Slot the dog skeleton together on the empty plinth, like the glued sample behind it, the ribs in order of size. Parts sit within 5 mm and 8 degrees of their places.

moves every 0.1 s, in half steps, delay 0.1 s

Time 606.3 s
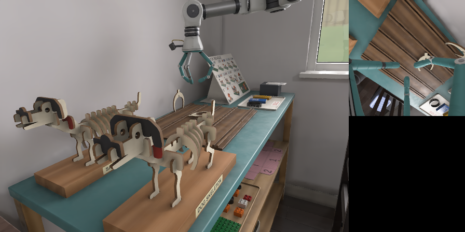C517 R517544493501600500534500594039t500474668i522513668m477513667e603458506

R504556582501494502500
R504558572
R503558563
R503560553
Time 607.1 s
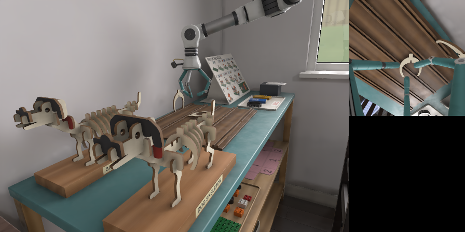C517 R517563514500600500532500595039t500474668i522513668m477513667e602462506

R501554514
R502552509
R503550508
R502540503
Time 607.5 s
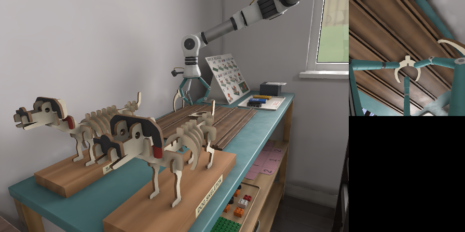C517 R517573517500600500532500595039t500474668i522513668m477513667e599464505

hold
hold
hold
hold
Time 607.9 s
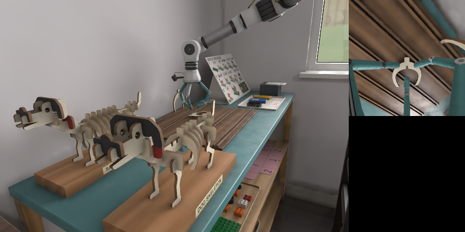C517 R517577517500600500532500595039t500474668i522513668m477513667e597466505

R504498495499492498500
R505500494497484500500
R507502490496476498500
R507504490496474498500
R507504490496474498500
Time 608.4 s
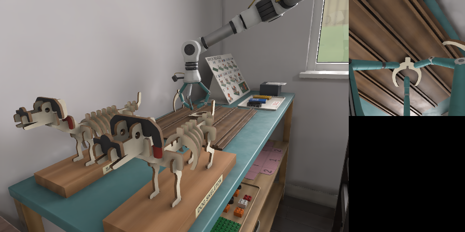C517 R517578517501600499525501597039t500474668i522513668m477513667e597466505

R507504490494474499500
R507504490494472499500
R507502490496472501500
R506502491497472500500
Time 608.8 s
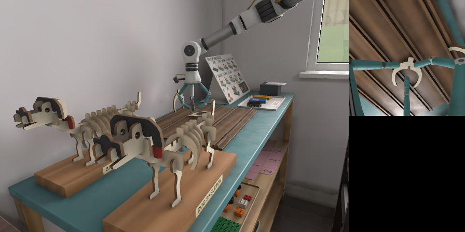C517 R518579515502600496511503599039t500474668i522513668m477513667e597467504

R506502491497474500500
R507504490496474498500
R507504490494474499500
R507504490494474499500
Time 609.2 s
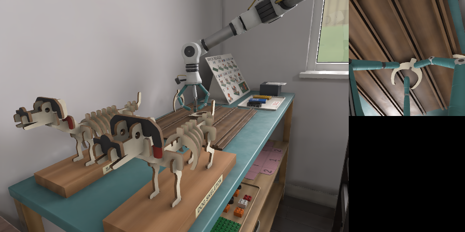C517 R519580514503600495496505600039t500474668i522513668m477513667e597467504

R507504490494474499500
R507504490496474498500
R506502491496474498500
R506502491496472498500
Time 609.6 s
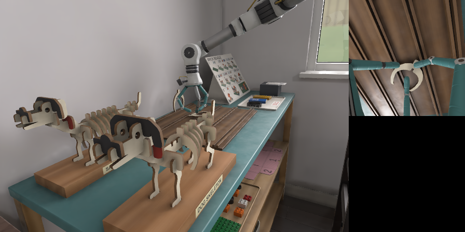C517 R520581513505600492482508598039t500474668i522513668m477513667e596468504

R506502491494472499500
R507504490494474499500
R506504491497476500500
R507506492497482500500
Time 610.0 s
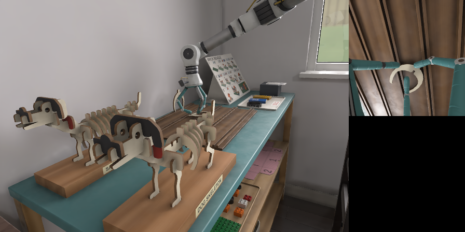C517 R521582511507599490467511594039t500474668i522513668m477513667e595469504

R505506494
R504510495
R504512495
R504512495
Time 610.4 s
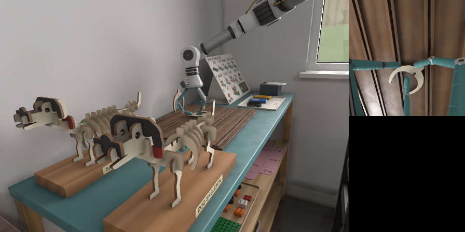C517 R521583511508599490460513591039t500474668i522513668m477513667e595470503

R505510496
R503508498
R503506498
hold
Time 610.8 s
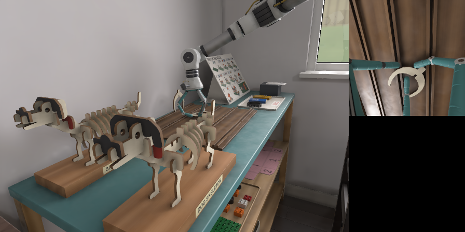C517 R521586510508599490460513591039t500474668i522513668m477513667e594471503

hold
hold
hold
Rt500505500i496497500m504498500
hold
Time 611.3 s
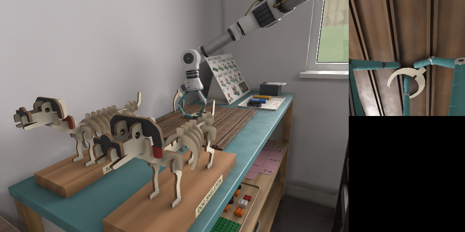C517 R521586510508599490460513591039t500474668i522513668m478513667e594471503

Rt500505500i496497500m504498500
Rt500505500i495498500m504498500
Rt500505500i495498500m504498500
Rt500505500i495498500m504497500
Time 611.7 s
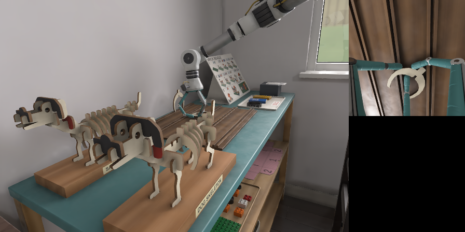C517 R521586510508599490460513591025t500481668i516509668m483510667e594471503

Rt500501500i499500500m500499500
Rt500502499i497498498m504498498
Rt500503497i495497496m506497496
hold
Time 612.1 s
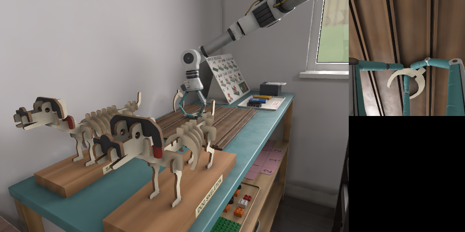C517 R522586510508599490460513591022t500484667i515508668m483509668e594471503

Ri495499498
Rt500501500i495500499m505498498
hold
Ri495500498
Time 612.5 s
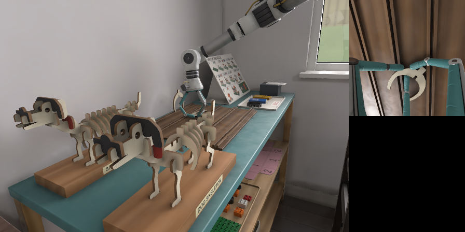C517 R522586510508599490460513591020t500485666i514507667m484509667e594471503

hold
hold
R500494497
R500490497
R500484497
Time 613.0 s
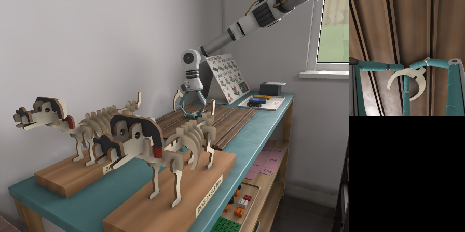C517 R521586510508599490460513591020t500485666i514507667m484509667e594471503

R503480498
R503476498
R503474498i495500498
R500472497
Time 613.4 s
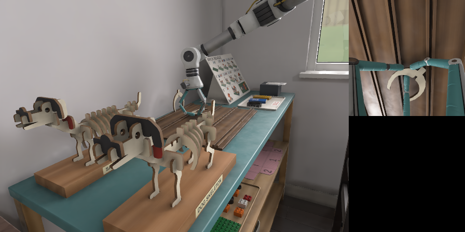C517 R522584510508599490460513591020t500485666i514507667m484509667e595470503

R500474497
R502480496
R503486498
R503492498i495501497
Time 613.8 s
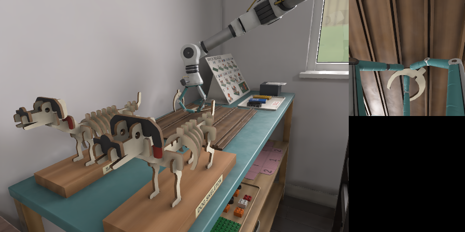C517 R521580510508599490460513591020t500485666i514507667m484509667e596469504

hold
hold
R500496490502516499500i495500498
R498494484503532500500
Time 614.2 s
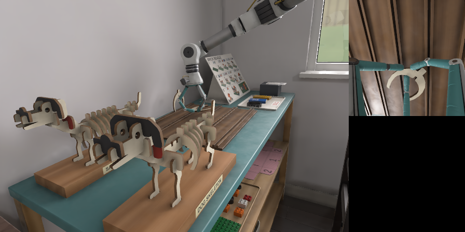C517 R521580510508599490460513591021t500485666i514508667m483509667e596469504

R496494475504546499500t500500501
R497494472504552499500
R495494466504554499500m506499498
R492494463503554500500t500501499
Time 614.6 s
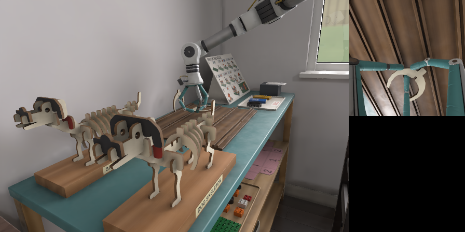C517 R521580507506599490483511598021t500484667i514508667m483509667e597468504

R489492458503554500500
R487492457503554500500
R487492452503554500500
R484492449503552500500
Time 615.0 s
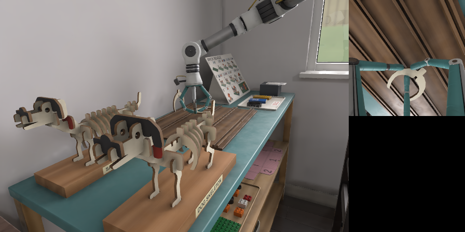C517 R519579501503599490512509599021t500485667i514508667m484509667e597468504

R481494449504552499500
R479494446504554499500e482500496
R478494444504554499500
R477494442503554500500
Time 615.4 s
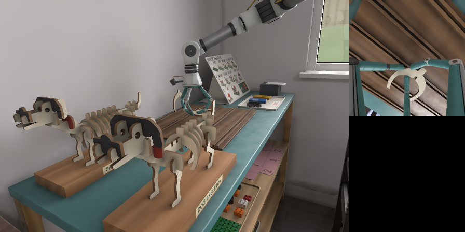C517 R515579493501600492540507591021t500485667i514508667m484509667e596468504

R478494441503554500500
R477496440503554500500
R476496438503554500500
R473496435502554499500
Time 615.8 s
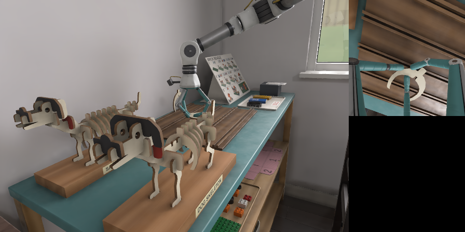C517 R511578484499600494565506576021t500485667i514508667m484509667e593468503

R476496435503554498500
R477496432504554499500
R479498433504554499500m506499497
R479498433504554499500
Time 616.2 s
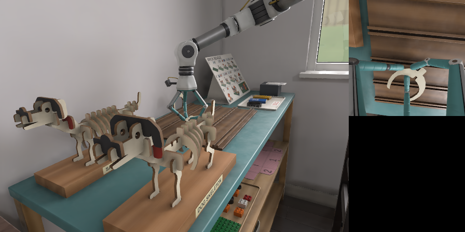C517 R507578475498600496585504553021t500485667i514508667m484509667e588470501

R484498432503554500500
R485498431503554500500
R490498430504554499500
R494500429504554499500
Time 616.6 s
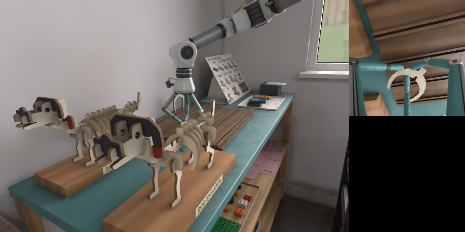C517 R505579464497600499596503526021t500485667i514508667m484510666e583472499

R498500431504554499500e464508482
R501500432503554500500
R502500433503554500500
R505500434503554500500
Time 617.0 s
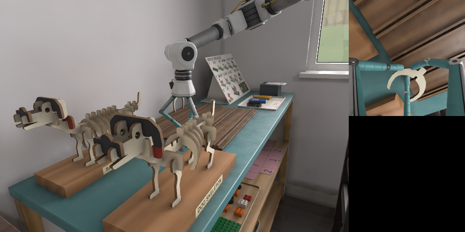C517 R504579454498600502600502497021t500485667i514508667m484510666e577473496

R507500437504554499500
R509500438503554498500
R511500442504554499500
R512500443504554499500
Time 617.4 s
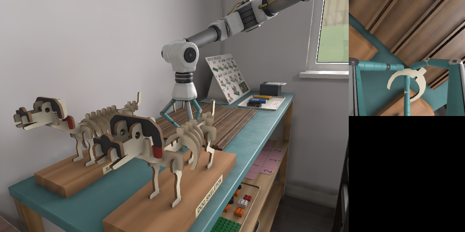C517 R505579444499600504595502468021t500485667i514508667m484510666e572475493

R513500448503554500500i495499498
R513500450503550500500
R513500455502538499500
R514500459m506498498
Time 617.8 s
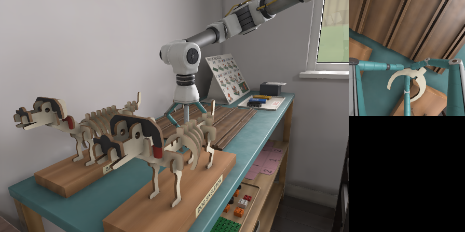C517 R507580436500600506582503443021t500485667i514508667m484510666e568478490

R514500462
R513498465
R511498469
R511498474
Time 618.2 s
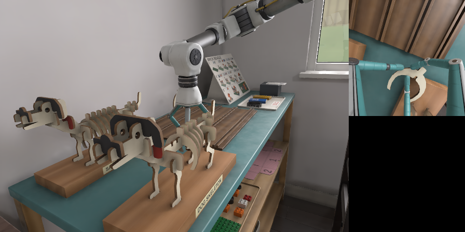C517 R509580431501600506578503438021t500485667i515508667m484510666e566480488

hold
R506498491
R504498495
hold
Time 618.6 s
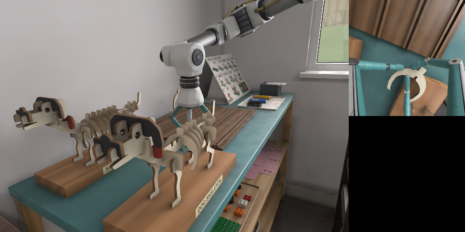C517 R510580428501600506578503438021t500485667i515508667m484510666e565480487

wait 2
R501502494
R501506492500502500500
R501508492
R501508494
